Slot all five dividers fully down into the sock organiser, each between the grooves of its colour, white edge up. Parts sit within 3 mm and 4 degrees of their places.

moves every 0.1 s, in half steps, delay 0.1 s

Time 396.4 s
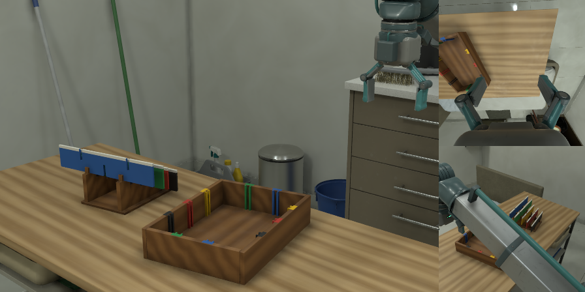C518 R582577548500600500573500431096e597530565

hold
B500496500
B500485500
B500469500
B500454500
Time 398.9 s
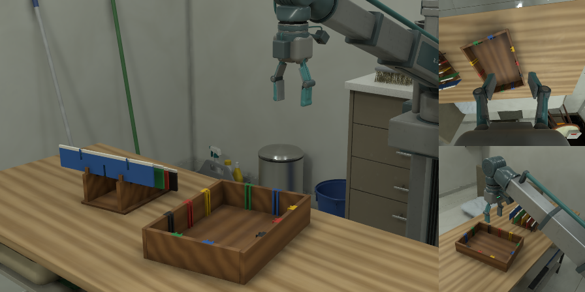C518 R536583589500600500567500425056e554534603

R374550595500554500470
R373550598501558502500
R373550598501558502500
R373552598501558502500
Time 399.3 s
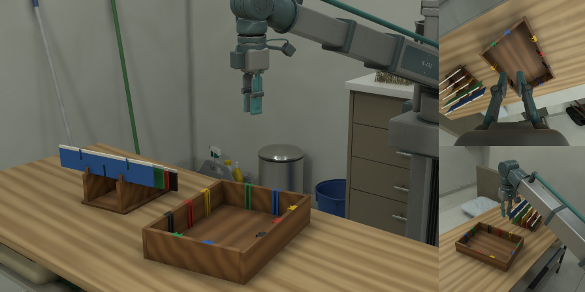C518 R515591605500600500541500409018e536541617

R373552598500558500500
R373552598500560500500
R373550598501560502500
R372550596501560502500
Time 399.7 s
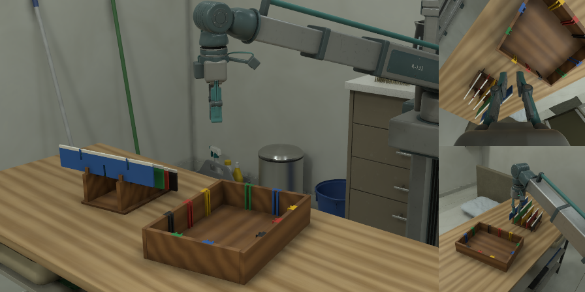C518 R494600621501600500508499400018e517549631

R375550597501558502500
R375552597500558500500
R375552597500558500500
R372552596501556502500
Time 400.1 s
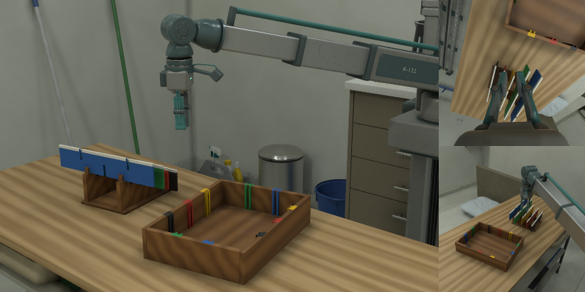C518 R473608637501600500475500403018e498556644

R374554595501550502500
R383554590501538502500
R396554582500526500500
R419550562500516500500
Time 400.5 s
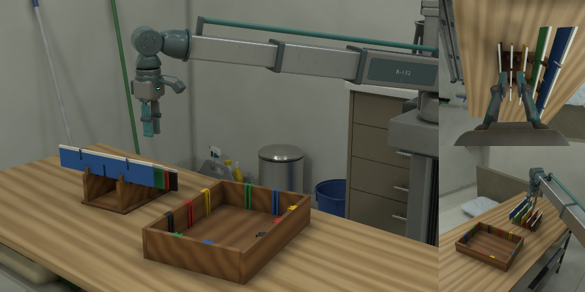C518 R453617652501600500450500414018e478563658

R443544545
R468536524
R488526510
R497516503
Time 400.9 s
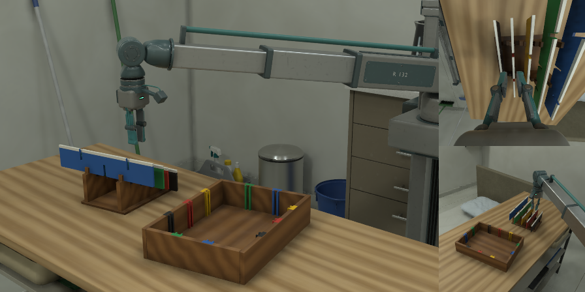C518 R444624660501600500445500416018e468570665

hold
hold
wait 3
R494504499
R490510501
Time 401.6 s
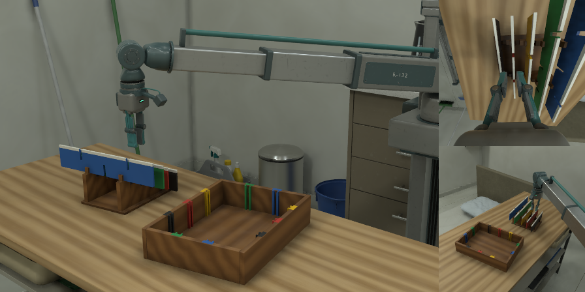C518 R443626660500600500445500416018e467572666

R487520500500500503500
R490532501
R494546499
R497560500500500500500
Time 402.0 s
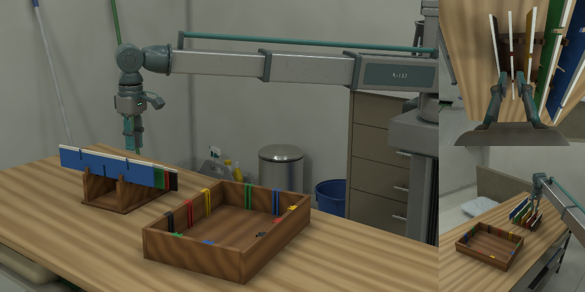C518 R442628660500600500445500416018e466574666

R499564498
R500560500
R500544500
R500528500500500500482
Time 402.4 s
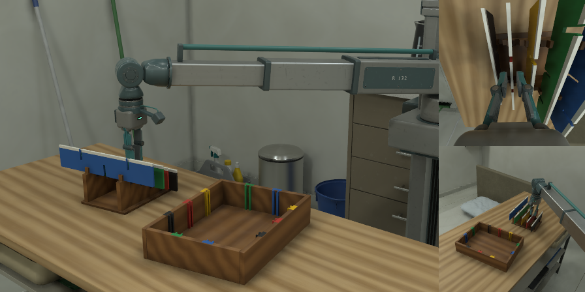C518 R441638660500600500445500416018e466583666

R500516500
R500510500
hold
hold
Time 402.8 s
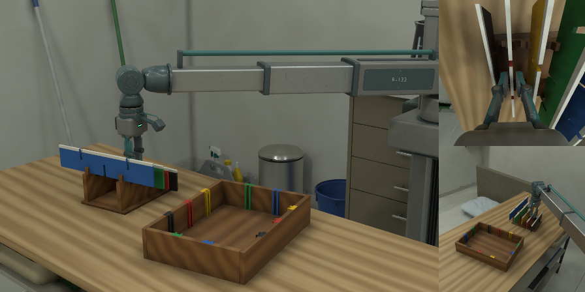C518 R441642660500600500445500416011e466587666

hold
hold
hold
R500484500
